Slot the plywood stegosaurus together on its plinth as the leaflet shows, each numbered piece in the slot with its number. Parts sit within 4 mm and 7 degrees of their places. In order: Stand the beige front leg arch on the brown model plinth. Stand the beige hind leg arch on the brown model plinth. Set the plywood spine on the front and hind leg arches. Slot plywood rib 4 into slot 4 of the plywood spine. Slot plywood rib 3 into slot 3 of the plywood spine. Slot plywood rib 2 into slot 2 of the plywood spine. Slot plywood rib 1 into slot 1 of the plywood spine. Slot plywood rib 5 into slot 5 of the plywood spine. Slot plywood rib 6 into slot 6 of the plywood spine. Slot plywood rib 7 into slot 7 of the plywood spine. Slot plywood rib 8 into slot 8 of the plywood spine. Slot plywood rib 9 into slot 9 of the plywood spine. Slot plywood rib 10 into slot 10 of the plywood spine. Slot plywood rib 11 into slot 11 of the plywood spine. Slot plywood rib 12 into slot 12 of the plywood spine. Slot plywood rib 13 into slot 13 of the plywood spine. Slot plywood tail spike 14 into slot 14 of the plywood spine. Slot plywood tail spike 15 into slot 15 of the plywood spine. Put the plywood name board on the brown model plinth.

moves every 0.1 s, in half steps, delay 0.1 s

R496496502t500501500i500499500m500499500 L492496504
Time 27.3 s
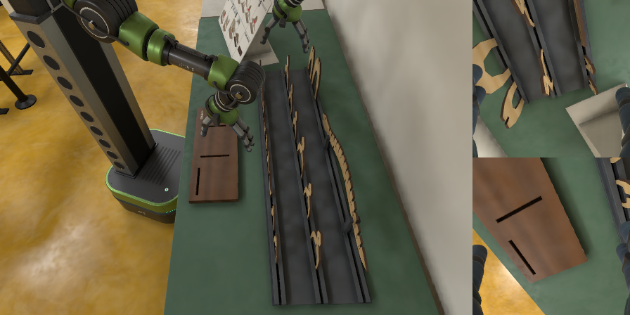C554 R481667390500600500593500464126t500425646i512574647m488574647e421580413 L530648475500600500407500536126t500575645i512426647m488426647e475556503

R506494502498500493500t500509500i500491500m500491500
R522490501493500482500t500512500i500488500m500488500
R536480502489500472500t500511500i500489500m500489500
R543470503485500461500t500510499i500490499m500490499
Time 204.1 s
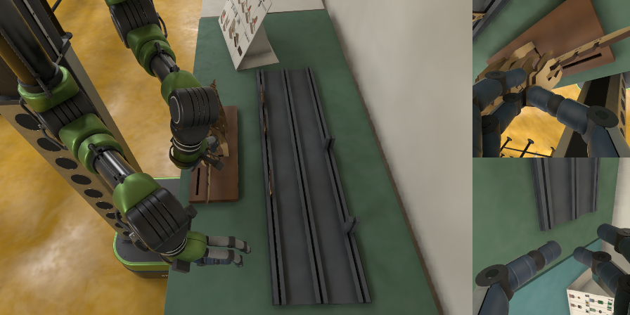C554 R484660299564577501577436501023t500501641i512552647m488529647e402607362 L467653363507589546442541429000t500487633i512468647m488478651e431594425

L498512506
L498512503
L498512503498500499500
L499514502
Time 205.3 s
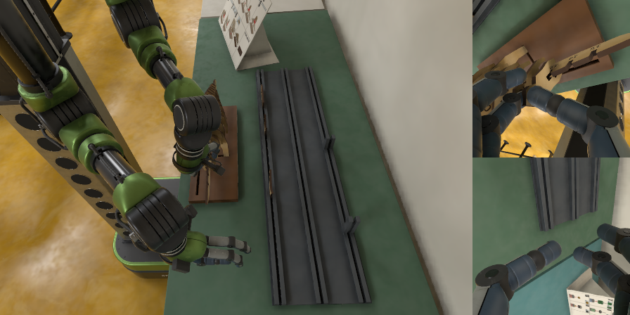C554 R484660299564577501577436501023t500501641i512552647m488529647e402607362 L467660363507590544442539428000t500487633i512468647m488478651e431595426

L497512500
L498514503
L498514503
L498514503
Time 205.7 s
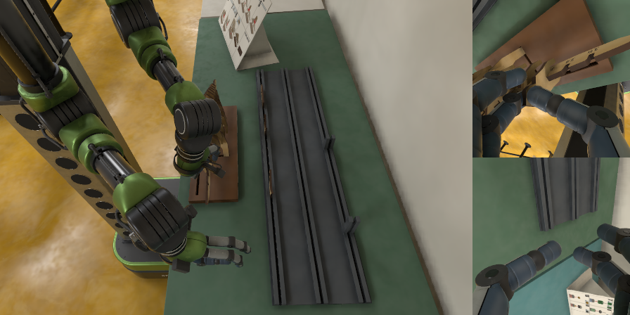C554 R484660299564577501577436501023t500501641i512552647m488529647e402607362 L467663363507590544442539428000t500487633i512468647m488478651e431595426

L499510502
hold
hold
hold
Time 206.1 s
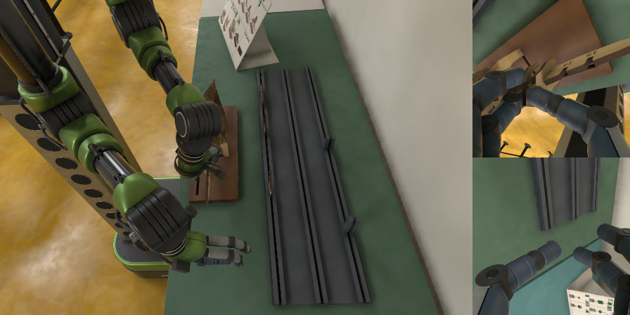C554 R484660299564577501577436501023t500501641i512552647m488529647e402607362 L467664363507590544442539428000t500487633i512468647m488478651e431594426

Lt500509507m500495500
Lt500517511m500492500
Lt500521512m500489500
Lt500514507m500493499
Lt500501500m500498498
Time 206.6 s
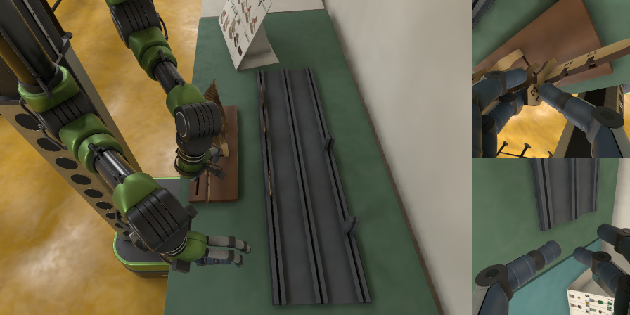C554 R484660299564577501577436501023t500501641i512552647m488529647e402607362 L467664363507590544442539428014t500501642i512468647m488472651e431594426

Lt500494496m500500498
Lt500489493m500502498
Lt500494496m500501498
Lt500498499m500501498
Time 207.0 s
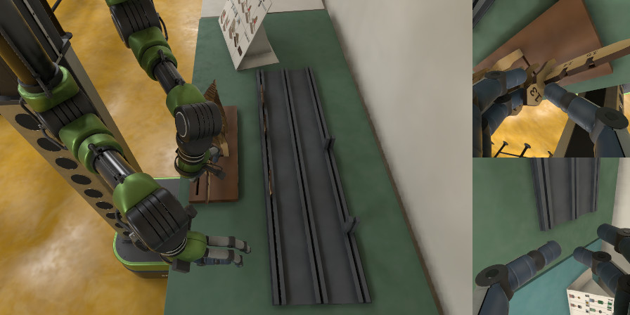C554 R484660299564577501577436501023t500501641i512552647m488529647e402607362 L467664363507590544442539428014t500500641i512468647m488470649e431594426

hold
Lt500502501
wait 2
R502500517498496499500 L496484502
R510502533497492500500 L497466500
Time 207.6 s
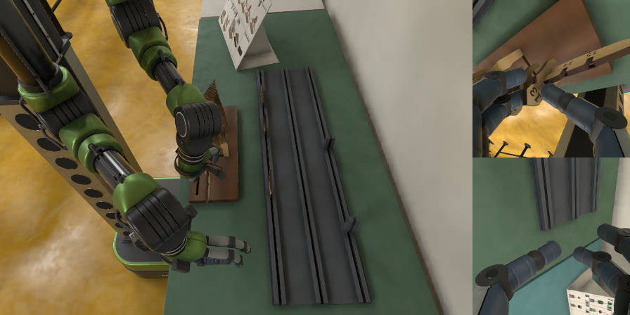C554 R484660300564577501577436501023t500501641i512552647m488529647e402607362 L467664363507590544442539428013t500499640i512468647m488471647e431594426

R517506551495488504500 L497444500
R521508564494484505500 L496430505
R524510574494480505500 L494424531498506496500
R529510580492478504500 L491424561494512491500
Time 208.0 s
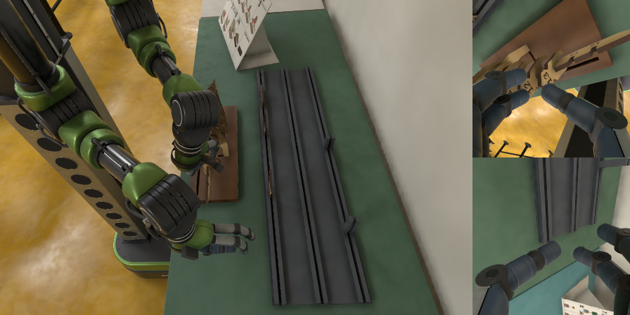C554 R487661308562578503578438508023t500501641i512552647m488529647e400607363 L467655363507590543442539428013t500499640i512468647m488471647e430595426

R530512586492478504500 L486432595494518485500
R531512591492476504500 L483438618493524480500
R533512595491476506500 L480450635494530478500
R534514597491474506500 L480460648495534476500
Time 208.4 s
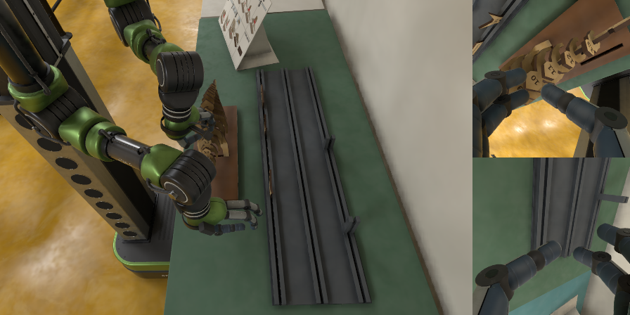C554 R493664324559580507578441523023t500501641i512552647m488529647e396607362 L465643380522590537437542434013t500499640i512468647m488471647e421604444

R536514595491474506500 L481474657497538478500
R536516595492474507500 L486488660497542480500
R536516595492474507500 L491504664498544486500
R534516594492476507500 L498520664498546489500
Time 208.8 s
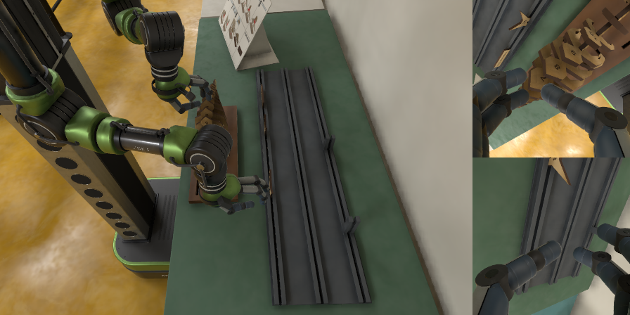C554 R498667337555583511576445535023t500501641i512552647m488529647e397607360 L463640403538588528430547446013t500499640i512468647m488471647e411607462

R532518593491476506500 L501534664500546493500
R530520589492478504500 L505544662502548494500
R528522582492478504500 L508552657505548496500
R527522573494480505500 L510556651504548498500
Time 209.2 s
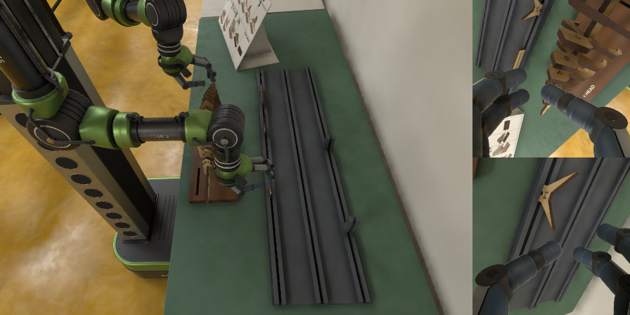C554 R503670353550585513572450548023t500501641i512552647m488529647e401607357 L464646429547587516420550466013t500499640i512468647m488471647e392605482

R524526564495482504500 L510558641506546499500
R520530553495486504500 L509556630504542501500
R512538534 L507552613506538502500
R505540516 L504544594506530502500
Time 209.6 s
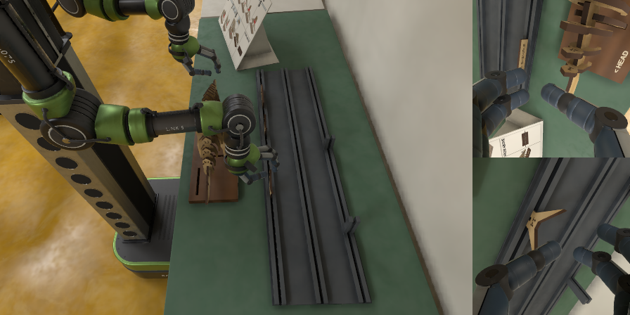C554 R507675363547587515568454556023t500501641i512552647m488529647e407607357 L466655452550587504414550488013t500499640i512468647m488471647e373600481

R499530504 L504530561504520501500
hold
L499506512
hold
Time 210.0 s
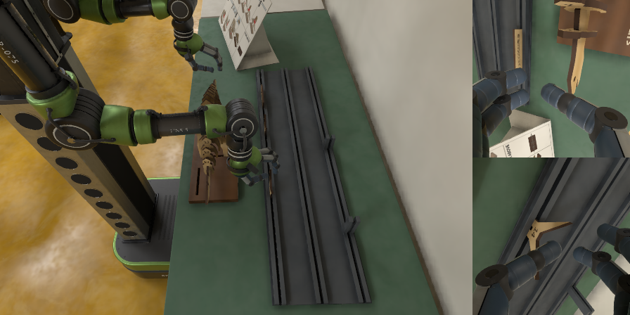C554 R508679364547587515568454557023t500501641i512552647m488529647e409607357 L467660462549587500413549499013t500499640i512468647m488471647e369599472

hold
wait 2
L500500500
R498500499 L501500498
hold
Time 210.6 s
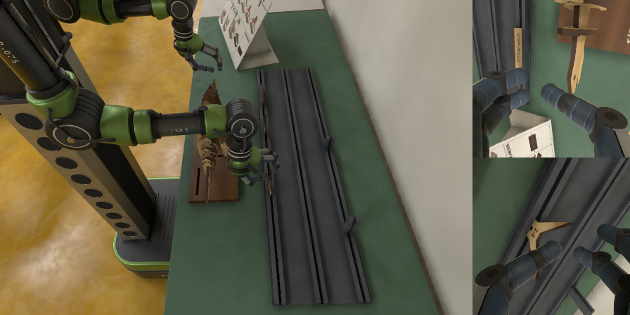C554 R508679364547587515568454557023t500501641i512552647m488529647e409607357 L467660462550587500413550499013t500499640i512468647m488471647e369599471

hold
hold
R501506498500498500500
R501516498
R501540498
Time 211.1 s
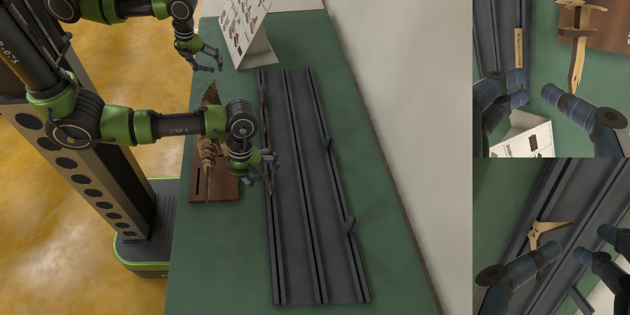C554 R508680364546587515568454558023t500501641i512552647m488529647e410607357 L467660462550587500413550499013t500499640i512468647m488471647e369599472

R500562500
R500570500
R497562500
R497540500
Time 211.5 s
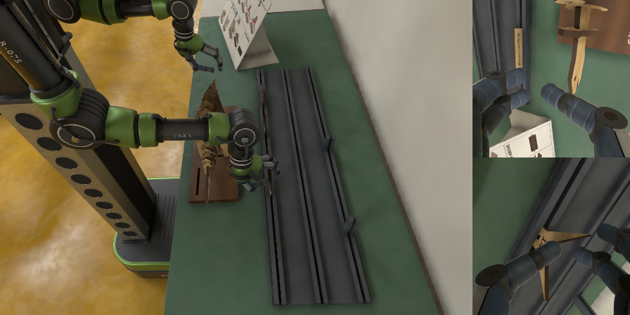C554 R508690364546587515567454558023t500501641i512552647m488529647e413607357 L467660462550587500413550499013t500499640i512468647m488471647e369599472

hold
hold
hold
hold
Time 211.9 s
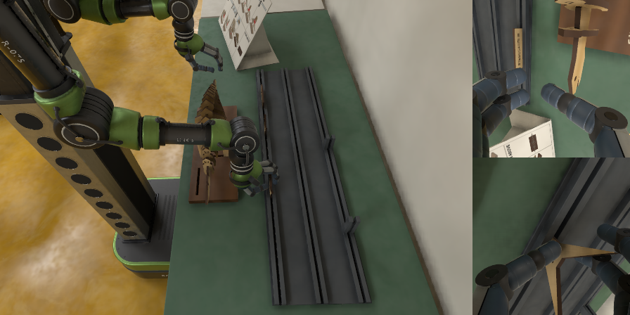C554 R508693364546587515567454558023t500501641i512552647m488529647e413607357 L467660462550587500413550499013t500499640i512468647m488471647e369599472

Rt500508494m500490500
Rt500510493m500493502
Rm500493502
Rt500504497m500492501
Rt500503498m500491500
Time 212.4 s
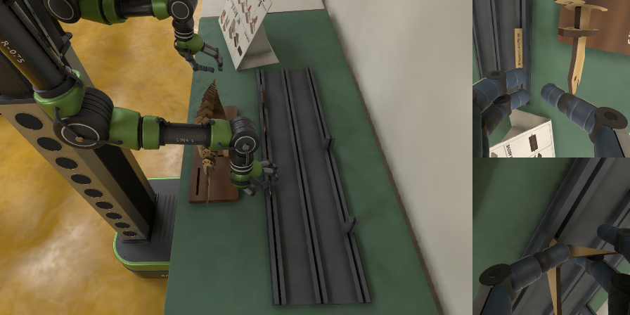C554 R508693364546587515567454558012t500509635i512552647m488524648e413607357 L467660462550587500413550499013t500499640i512468647m488471647e369599472

Rt500503498m500490500
Rt500504498m500489499
Rt500505497
hold
Rt500506496
hold
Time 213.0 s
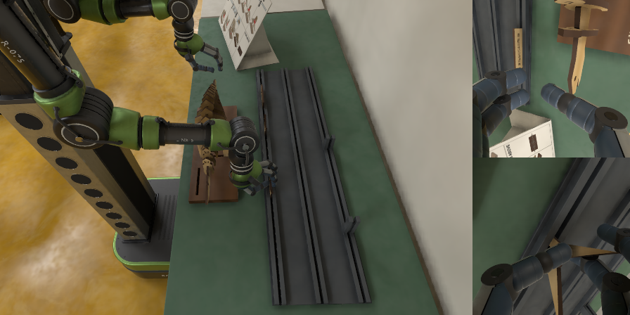C554 R508693364546587515567454558010t500510634i512552647m488521651e413607357 L467660462550587500413550499013t500499640i512468647m488471647e369599472

hold
R500486500
R500470500
R500450500
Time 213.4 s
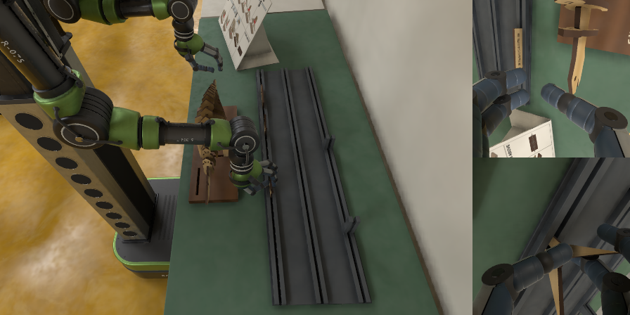C554 R508693364546587515567454558009t500511634i512552647m488521651e413607357 L467660462550587500413550499013t500499640i512468647m488471647e369599472

R497436500500498500500
R485428496500484500500
R473428492500468500500
R457432487500452500500
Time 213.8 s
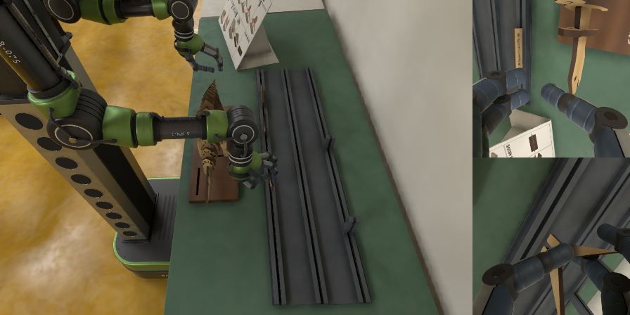C554 R507682364546587517565454561009t500511634i512552647m488521651e410607357 L467660462550587500413550499013t500499640i512468647m488471647e369599472

R447436484500440500500
R438438483500432500500
R431440482499428502500
R428444483499426502500
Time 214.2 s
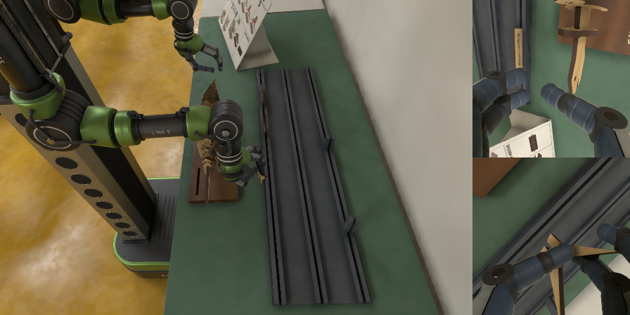C554 R498672362537587532541454579009t500511634i512552647m488521651e401607357 L467660462550587500413550499013t500499640i512468647m488471647e369599472

R425446480499426502500
R423450482499426502500
R423450482500426500500
R425456483500426500500
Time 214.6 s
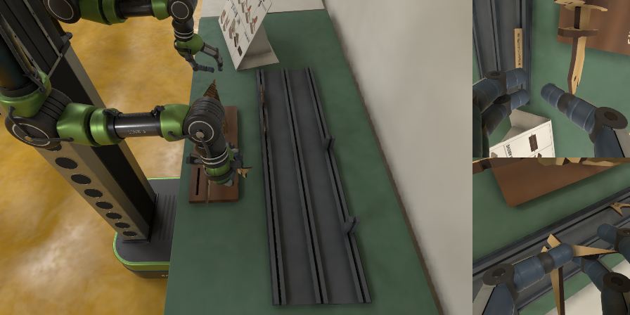C554 R486663359520588544505454589009t500511634i512552647m488521651e391606358 L467660462550587500413550499013t500499640i512468647m488471647e369599472

R427460484499426502500
R433466486499426502500
R438472488499428502500
R446484489500434500500
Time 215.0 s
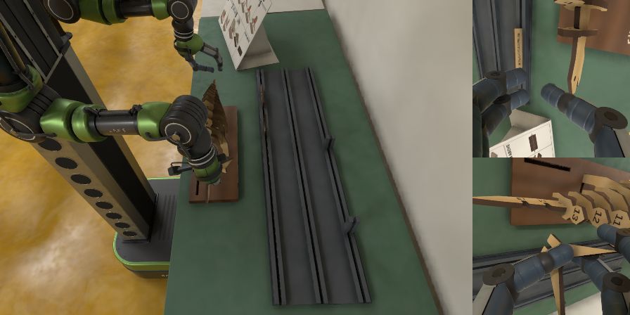C554 R474656356500588548469455583009t500511634i512552647m488521651e384605361 L467660462550587500413550499013t500499640i512468647m488471647e369599472

R455496493500444500500
R471514498500462500500
R483528502
R493526502
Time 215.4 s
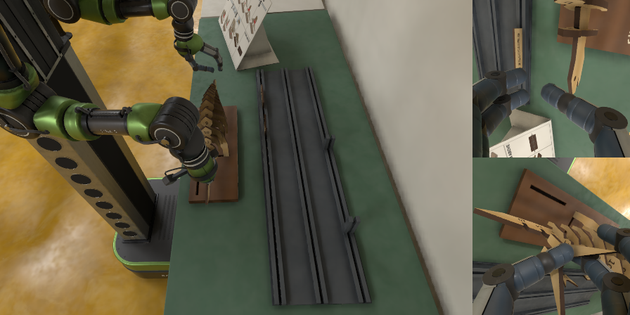C554 R467656355486588546446455571009t500511634i512552647m488521651e382604363 L467660462550587500413550499013t500499640i512468647m488471647e369599472

hold
hold
hold
hold
R499500502
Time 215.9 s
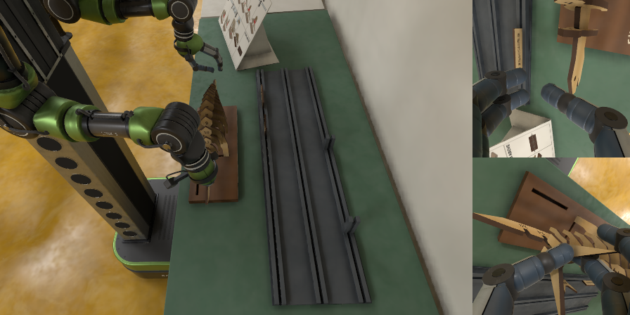C554 R466659356485588545444455570009t500511634i512552647m488521651e381603363 L467660462550587500413550499013t500499640i512468647m488471647e369599472

R501502506496504499500
R501506508491504498500
R502508507491504498500
R502512504
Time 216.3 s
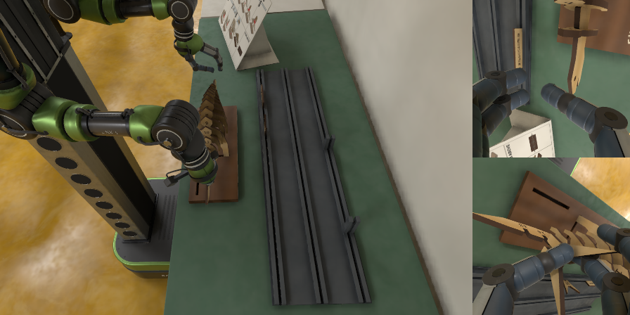C554 R466660356486589543445457572009t500511634i512552647m488521651e380603362 L467660462550587500413550499013t500499640i512468647m488471647e369599472

R499514502497502500500
R499514502
R497514500
R500514500
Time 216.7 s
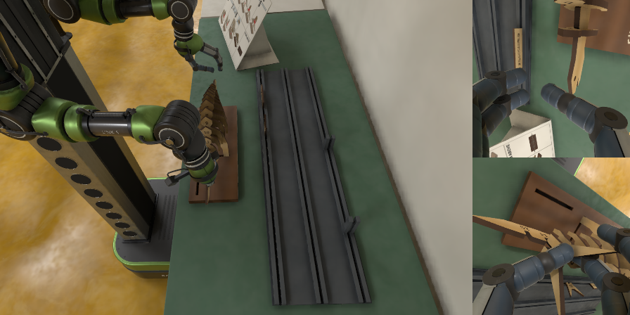C554 R467662357487590542446458573009t500512634i512552647m488522651e380603362 L467660462550587500413550499013t500499640i512468647m488471647e369599472

R498514499
R500514500
R500514500
R500514500
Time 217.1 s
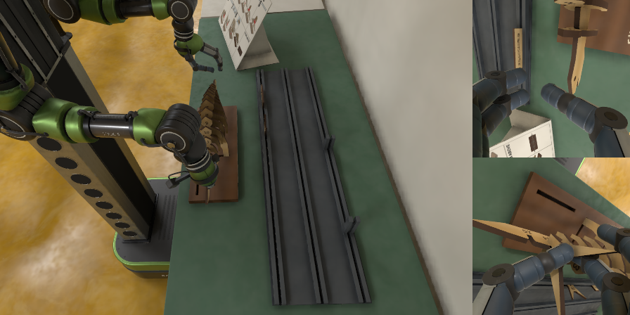C554 R467665357487590542446458573009t500512634i512552647m488522651e380603362 L467660462550587500413550499013t500499640i512468647m488471647e369599472

R500516500
R498516499
R500514500
R500510500
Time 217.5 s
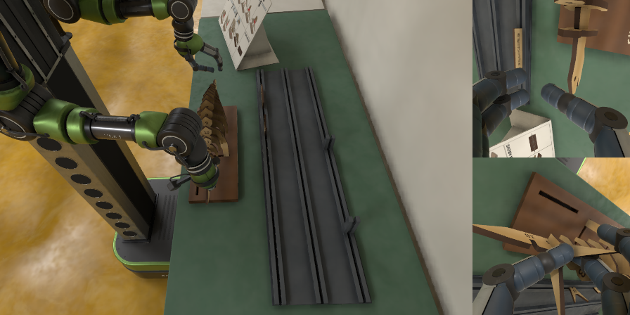C554 R467667357487590542446458573009t500512634i512552647m488522651e380603362 L467660462550587500413550499013t500499640i512468647m488471647e369599472

hold
hold
hold
Rt500495504m500504500
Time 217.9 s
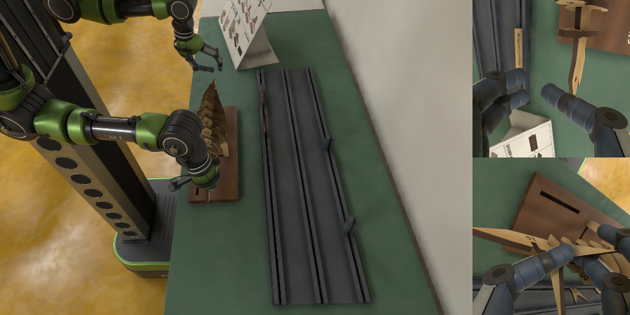C554 R467668357487590542446458573009t500512634i512552647m488522651e380603362 L467660462550587500413550499013t500499640i512468647m488471647e369599472

Rt500487509m500511500
Rt500481511m500511500
Rt500488507m500509499
Rt500499500m500501498
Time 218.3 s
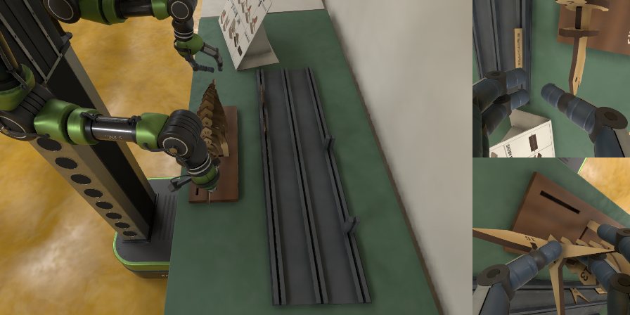C554 R467668357487590542446458573026t500499642i512552647m488530651e380603362 L467660462550587500413550499013t500499640i512468647m488471647e369599472

Rt500507496m500498498
Rt500508495m500497499
Rt500505497
Rm500499499
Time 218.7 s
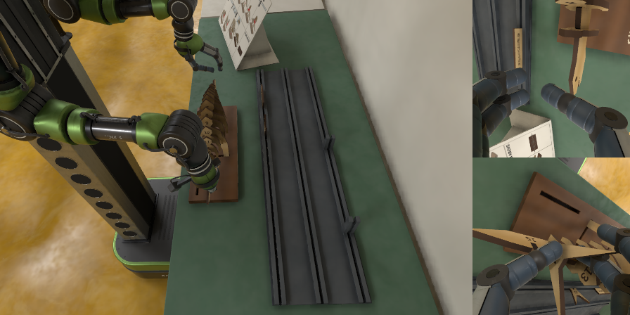C554 R467668357487590542446458573021t500503639i512552647m488530649e380603362 L467660462550587500413550499013t500499640i512468647m488471647e369599472

hold
Rm500500498
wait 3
R498484499
R498466499
R498444499
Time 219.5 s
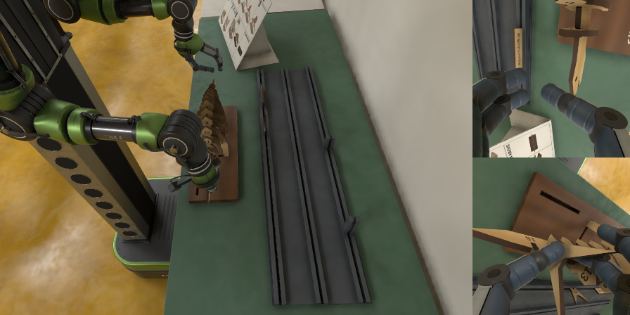C554 R467667357487590542446458573020t500504639i512552647m488529647e380603362 L467660462550587500413550499013t500499640i512468647m488471647e369599472

R503432502502502501500
R515432519500516503500
R532442540502532504500
R549456565502548504500
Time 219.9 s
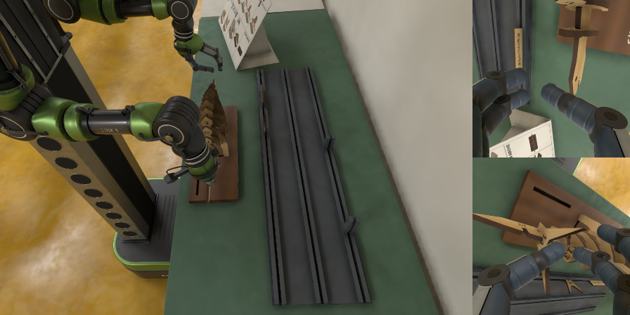C554 R467658357487590542448458574020t500504639i512552647m488529647e380603361 L467660462550587500413550499013t500499640i512468647m488471647e369599472

R561472582504560505500
R569486598504568505500
R573500609501572506500
R575512615499574504500
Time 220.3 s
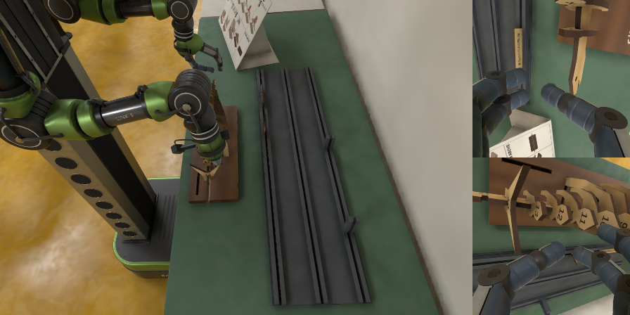C554 R477652370499589545474456586020t500504639i512552647m488529647e388605356 L467660462550587500413550499013t500499640i512468647m488471647e369599472

R575522620500574503500
R572534623500574500500
R569542623500574500500
R567552624500574497500
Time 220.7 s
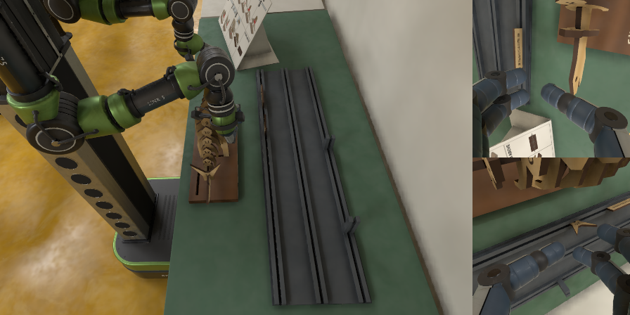C554 R489655389516590542513456589020t500504639i512552647m488529647e402607355 L467660462550587500413550499013t500499640i512468647m488471647e369599472

R562560623499574494500
R556568618499572492500
R549572610498568489500
R539576598498562489500
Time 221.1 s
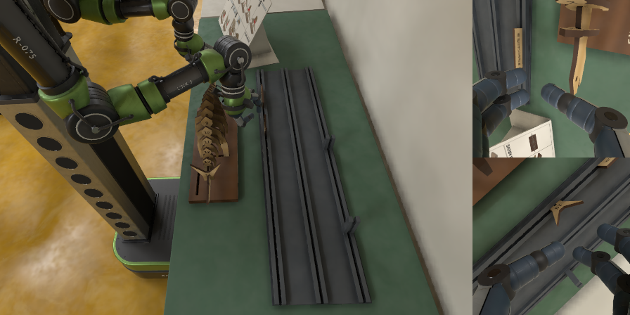C554 R501665409533589530547457577020t500504639i512552647m488529647e416607362 L467660462550587500413550499013t500499640i512468647m488471647e369599472

R531576581500552490500
R517568553500536493500
R508556526
R501536506
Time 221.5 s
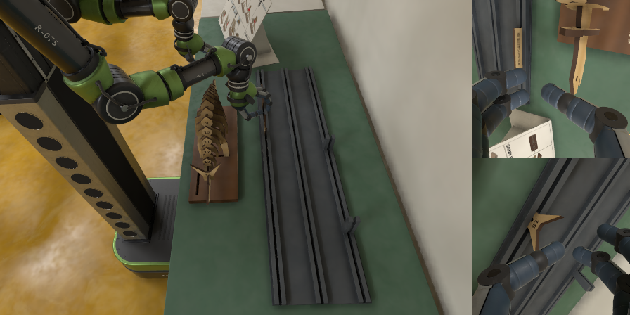C554 R507677424546587516566454560020t500504639i512552647m488529647e427604372 L467660462550587500413550499013t500499640i512468647m488471647e369599472

hold
hold
hold
hold
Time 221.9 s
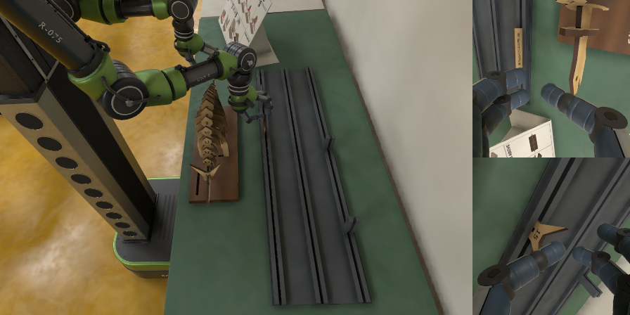C554 R507682425547587515567454558020t500504639i512552647m488529647e428603374 L467660462550587500413550499013t500499640i512468647m488471647e369599472

hold
R499506502
R499514502
R499534502
R500552500
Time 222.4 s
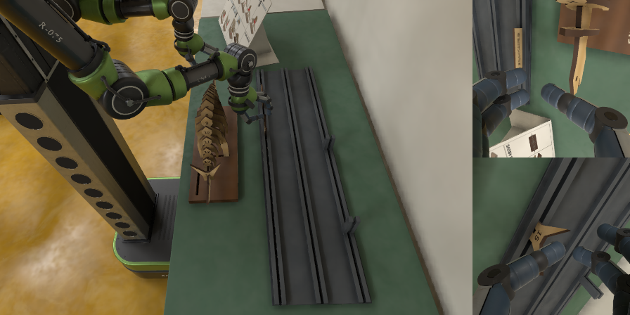C554 R507683425547587515567454558020t500504639i512552647m488529647e428603374 L467660462550587500413550499013t500499640i512468647m488471647e369599472

R498558499
R498550499
R497532498
hold
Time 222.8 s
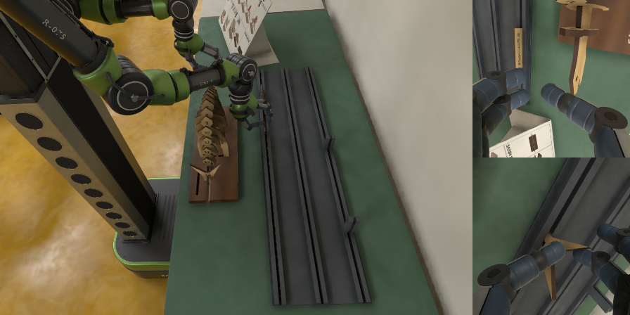C554 R507692425547587515567454558020t500504639i512552647m488529647e431602376 L467660462550587500413550499013t500499640i512468647m488471647e369599472

hold
hold
R497500500
hold
hold
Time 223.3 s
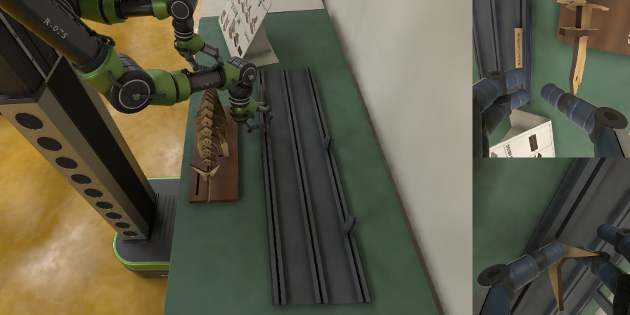C554 R507694425547587515567454558020t500504639i512552647m488529647e432602377 L467660462550587500413550499013t500499640i512468647m488471647e369599472

Rt500506495i500493500m500492501
Rm500492502
Ri500494500m500492501
Rm500490500
Rt500502499m500489499
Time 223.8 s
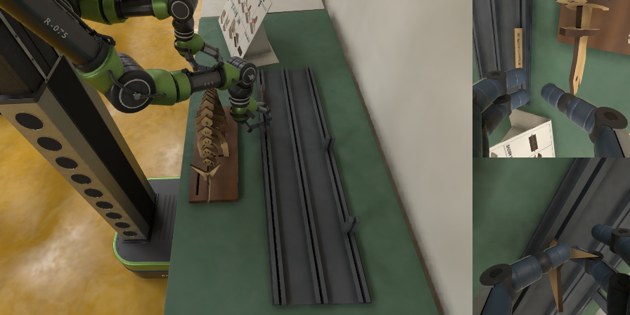C554 R507694425547587515567454558009t500509634i512547647m488523649e432602377 L467660462550587500413550499013t500499640i512468647m488471647e369599472

Rt500503499m500489499
Rt500504498m500488498
Rt500506497
Rt500507496
Rt500507495
hold
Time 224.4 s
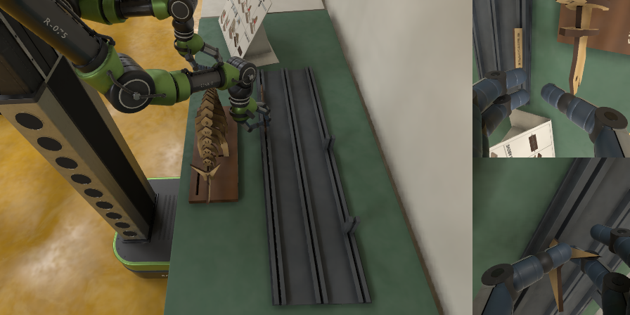C554 R507694425547587515567454558007t500510635i512546647m488521650e432602377 L467660462550587500413550499013t500499640i512468647m488471647e369599472

hold
R498486499 L506502499
R498470499 L516506499
R498450499 L526512499
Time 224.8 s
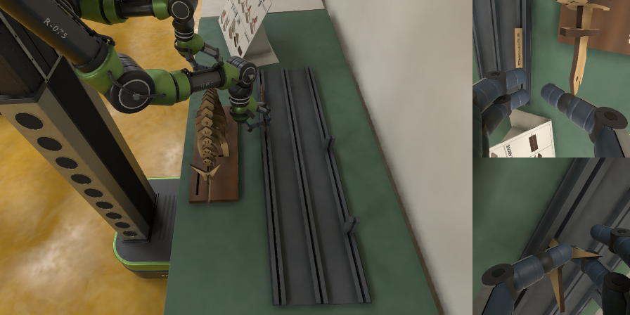C554 R507692425547587515568454558006t500511634i512546647m488521650e431602376 L468661462550587500413550499013t500499640i512468647m488471647e370600471

R498432496502498501500 L532516501
R491418478501488506500 L536518502
R482408458501478508500 L540520503
R470402434502466511500 L543522503
